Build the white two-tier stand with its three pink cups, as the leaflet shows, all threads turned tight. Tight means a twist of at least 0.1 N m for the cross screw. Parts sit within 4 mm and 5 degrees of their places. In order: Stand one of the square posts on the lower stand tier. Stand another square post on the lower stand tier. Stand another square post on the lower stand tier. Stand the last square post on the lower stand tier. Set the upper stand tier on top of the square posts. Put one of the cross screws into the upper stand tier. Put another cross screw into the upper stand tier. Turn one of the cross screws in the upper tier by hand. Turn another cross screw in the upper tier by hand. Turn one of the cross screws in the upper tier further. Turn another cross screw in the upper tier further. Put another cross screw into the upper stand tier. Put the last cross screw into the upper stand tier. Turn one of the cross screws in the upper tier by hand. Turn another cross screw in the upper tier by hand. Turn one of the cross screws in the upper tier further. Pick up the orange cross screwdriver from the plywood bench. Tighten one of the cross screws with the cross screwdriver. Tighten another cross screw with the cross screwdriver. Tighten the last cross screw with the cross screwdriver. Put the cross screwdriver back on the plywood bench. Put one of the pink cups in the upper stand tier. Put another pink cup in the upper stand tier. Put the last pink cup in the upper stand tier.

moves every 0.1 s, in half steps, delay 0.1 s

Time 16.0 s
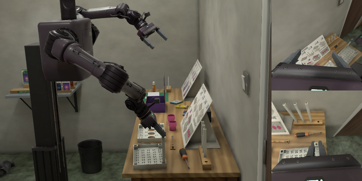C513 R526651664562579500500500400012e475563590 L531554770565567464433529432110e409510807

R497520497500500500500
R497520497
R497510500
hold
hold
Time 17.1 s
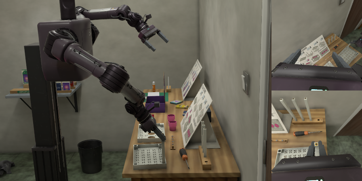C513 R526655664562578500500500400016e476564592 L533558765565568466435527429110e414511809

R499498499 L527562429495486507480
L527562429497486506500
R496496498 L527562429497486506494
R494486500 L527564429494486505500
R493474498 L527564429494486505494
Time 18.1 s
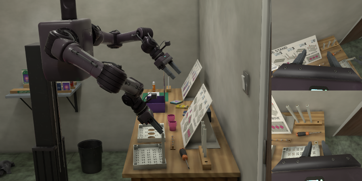C513 R522643662562579500501500400033e472562586 L550594727564573478454513412072e465551806

R492450426 L527562429496484504494
R491448419 L527564429496486504500
R492448420500498500500 L527562429496486504494
R492452426 L529562430496484504500
R493458436 L529562430497484503494
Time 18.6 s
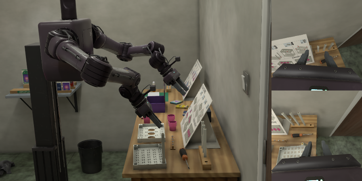C513 R520629643561579501502500400033e459551568 L559612707563576484467508406054e481567788

R495468453 L530562432497484503500
R496480471 L530562432494484503493
R499490487 L528564433494484503500
L530564435494486503495
L530560438496486501500
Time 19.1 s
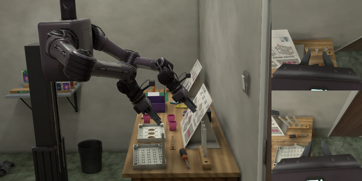C513 R519622631561579502502500400033e449545561 L566628689562577490480504402041e489576767

L527552443496486501500
L519538458496490501500
L512522475497494500500
L505508493
L500500503499500499497
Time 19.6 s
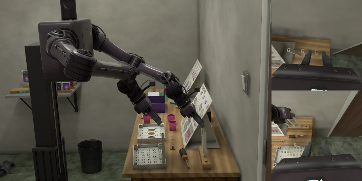C513 R520622631561579502502500400033e449545561 L573643673561579495492501400036e493578749

L500500506499500499497
hold
L499498501
hold
hold
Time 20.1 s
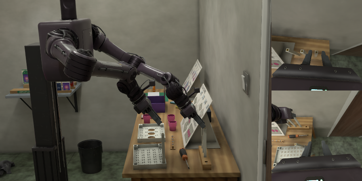C513 R520622631561579501502500400033e449545561 L574644673562578495492500400033e493578749

hold
hold
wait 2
R498498504 L497498506
R500498506
hold
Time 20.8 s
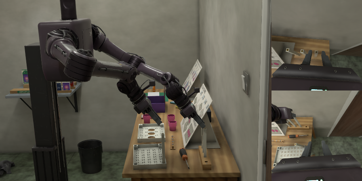C513 R520622632561579502502500400033e449545561 L574643673562578495492500400033e493578749

L497498503
hold
hold
L500506503
L503516503
L504524502
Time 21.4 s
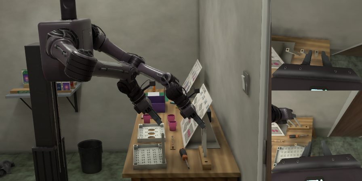C513 R520622632561579501502500400033e449545561 L574645674562578495492500400033e493578749

L506530500500500503500
L508530500
L508528500
L506522500
L503516503
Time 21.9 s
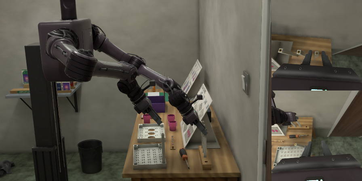C513 R520622632561579501502500400033e449545561 L576653673561579495492500400033e493579745

hold
L500500503
hold
L497498503499500499467
hold
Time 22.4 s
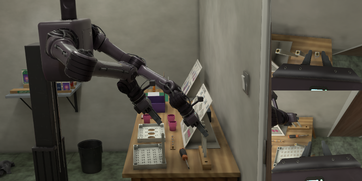C513 R520622632561579502502500400033e449545561 L577655673561579495492500400033e493579743

hold
hold
hold
L499498501
hold
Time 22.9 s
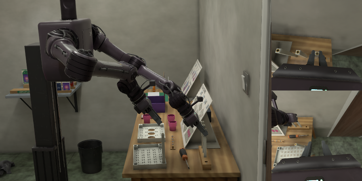C513 R520622632561579501502500400033e449545561 L577655673561579495492500400012e493579744

hold
L497490503
L497476503
L497458503
L495444507
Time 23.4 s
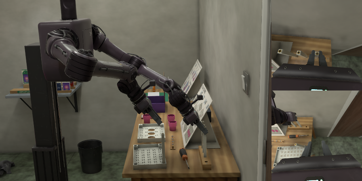C513 R520622632561579502502500400033e449545561 L577651673561579495492500400012e493579745

L482450519
L462472538500498500500
L442490555
L430498569500496500500
L423500576
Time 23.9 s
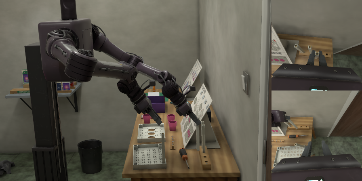C513 R520622632561579502502500400033e449545561 L568643682562579495493499400012e491579757

L420500579501496501500
L420502579501496501500
L420502576500496500500
L420504576500496500500
L422506577500496500500
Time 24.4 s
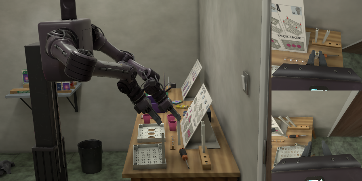C513 R520622632561579501502500400033e449545561 L546643703562579498497500400012e479577781

L422508574500496500500
L425510572500496500500
R497500500 L438510560
L457508539500498500500
L476504522
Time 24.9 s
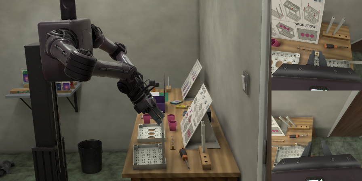C513 R520622632561579501502500400033e449545561 L528645722562579500500500400012e468565799

L490502509
hold
hold
hold
hold
L496500498
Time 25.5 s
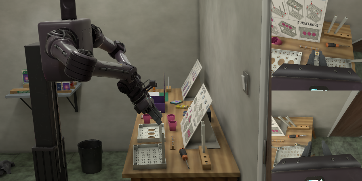C513 R520622632561579501502500400033e449545561 L526646723561579500500500400012e466563801

L496500496
L497500497
hold
hold
L496508501
L494516503501500499500
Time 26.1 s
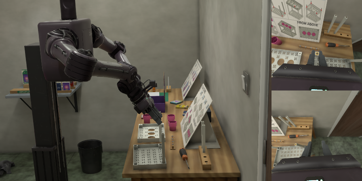C513 R520622632561579501502500400033e449545561 L526646723561579500500500400012e466563800

L496518501
L496518501
L497520500
L497522500
L497522500
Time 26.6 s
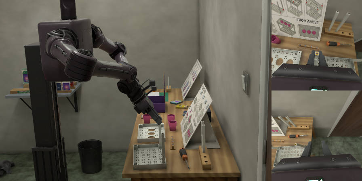C513 R520622632561579501502500400033e449545561 L525651723562579500500500400012e467565799

L497518500
L497510500
hold
hold
L499500501500500500521
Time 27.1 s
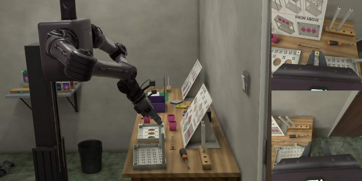C513 R520622632561579501502500400033e449545561 L525655723562578500500500400012e468566798

hold
hold
hold
hold
L497500500
hold
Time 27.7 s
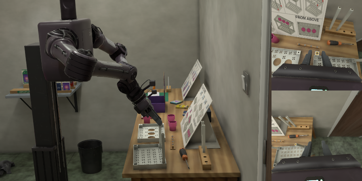C513 R520622632561579501502500400033e449545561 L525655723562579500500500400033e468566798

hold
L496490498
L493478498
L487462501
L480446499
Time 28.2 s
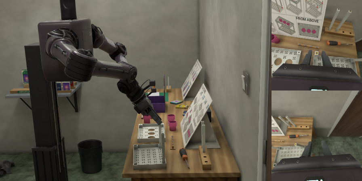C513 R520622632561579501502500400033e449545561 L524652723562579500500500400033e468566799

L490444492
L514456479500502500500
L541466468
L564472455501502501500
L577482448501504501500
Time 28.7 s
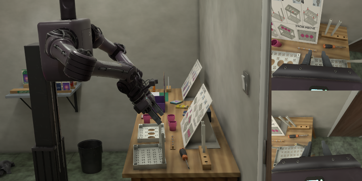C513 R520622632561579501502500400033e449545561 L529640718562578500499500400033e467566799

L582496444500504500500
R497498500500498500500 L580504443500504500500
L580508443500504500500
R496498501500500500500 L580510445500504500500
L580512445499504499500
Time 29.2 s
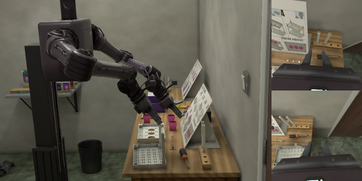C513 R520622632561580502503500400033e449545561 L552640702561579498496501400033e478577782

L580512445499504499500
L577512448500504500500
L561508457500504500500
L541504473
L522500488500502497500
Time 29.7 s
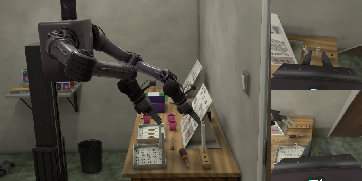C513 R520622632560580502503500400033e449545561 L572644689561579496492501400033e490578763

L506498497
hold
hold
hold
hold
hold
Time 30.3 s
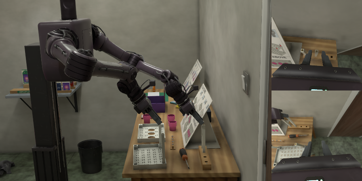C513 R520622632561580502503500400033e449545561 L574644688561579495492501400033e491577760

L500498503
hold
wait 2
R498498491500502500500 L501510501
R495498477500504500500 L507526502
R492498456500508500500 L511534500
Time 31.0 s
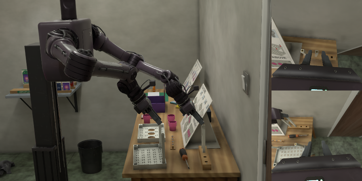C513 R520622631560580501502500400033e449545561 L575645688561579495492501400033e491577760

R490500439500510500500 L510534499
R490498430500512500500 L508530500
R490498433500512500500 L506526500499500499466
R492498450500508500500 L504514502
R494498470
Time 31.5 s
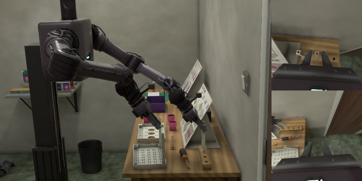C513 R518622617560580496494500400033e435542556 L578653687562579496492501400033e492578755

R498498489499502499500
hold
hold
hold
hold
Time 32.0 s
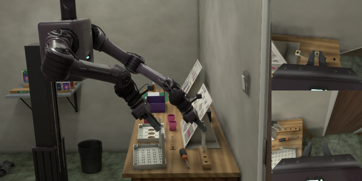C513 R517622611560579494491500400033e431541555 L578655687562578495492500400012e492578755

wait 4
L497496503
L497484503
L497468503
L496450501
L489444500499504501500
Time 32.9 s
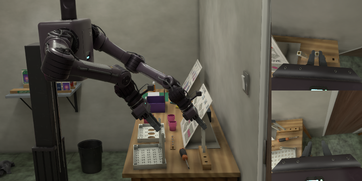C513 R517622611560579494491500400033e431541555 L578651687562578495492500400012e492578756

L468460492500516500500
L445482485500528500500
L430496480500534500500
L424498480500536500500e483500537
L423500478500536500500
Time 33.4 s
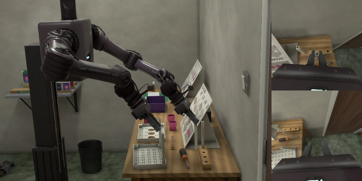C513 R517622611560579494491500400033e431541555 L565643683559578482471500404012e490576766

L423500478500536500500
L423500478500538500500
L423498478499538501500
L423498478499538501500
L420500478500538500500
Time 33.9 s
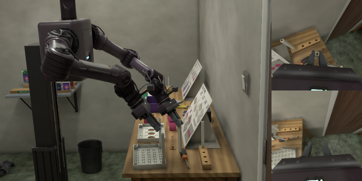C513 R517622611560579494491500400033e432541555 L545643677549579462439500421012e486574776

L420500478500538500500
L420500478500538500500
L422500480500536500500
L422500480500536500500
L420502481501538501500
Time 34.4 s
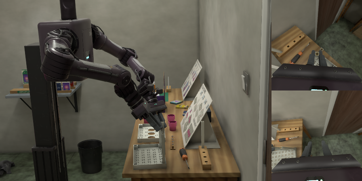C513 R517622611560579494491500400033e432541555 L525643671535579449417501444012e483572781

L420504481501538501500
L420504481499538501500
L420504481499538501500
L422506482500536500500
L423506481500536500500
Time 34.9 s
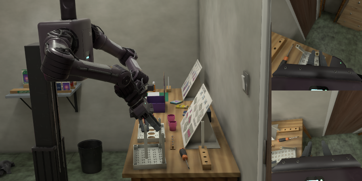C513 R517622611560579494491500400033e432541555 L502645665512579440402500480012e483572781

L437506487500528500500
L458504492500520500500
L476502498
hold
hold
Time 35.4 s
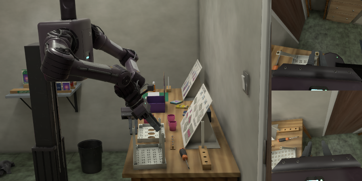C513 R517622611560579494491500400033e432541555 L490646662500579439400500499012e484573779

hold
L500508503
L501516501
L499520501
L499518501500502500500
L499520501
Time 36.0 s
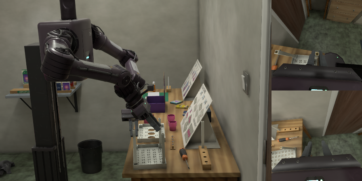C513 R517622611560579494491500400033e432541555 L490649662501579439400500499012e484574778

L497522503
L497522503
L499518501
L499510501
hold
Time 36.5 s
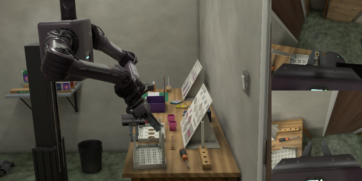C513 R517622611560579494491500400033e432541555 L490655662500579439400500500012e483576777

hold
L498502504500500500521
hold
hold
hold
hold
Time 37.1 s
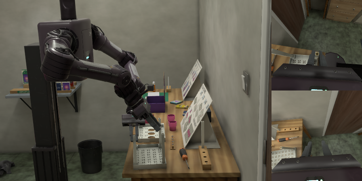C513 R517622611560579494491500400033e432541555 L490655662500579438400500500012e483576777

hold
hold
hold
L497492503
L498480507
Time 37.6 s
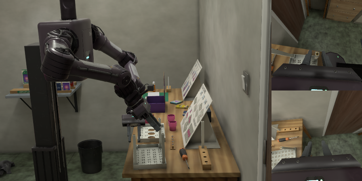C513 R517622611560579494491500400033e432541555 L490655662500579438400500500033e483576777

L501462513
L502444520500498500500
L514446528503492500500
L537464529506482503500
L562478532510470505500
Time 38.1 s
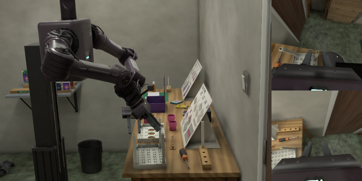C513 R517622611560579494491500400033e432541555 L491645666502579439400500497033e483571782

L583484538513458505500
L596486540511452503500
L597488541508450503500
L597490541507450502500
L597492544507450499500
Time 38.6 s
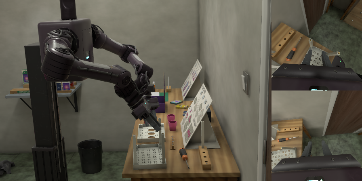C513 R518622611560580494491500400033e432541555 L514640676520585451409498459033e485567783

L597494544506450497500
L597498541503450497500
L597502541502450496500
L597504544500450494500
L597506544499450493500
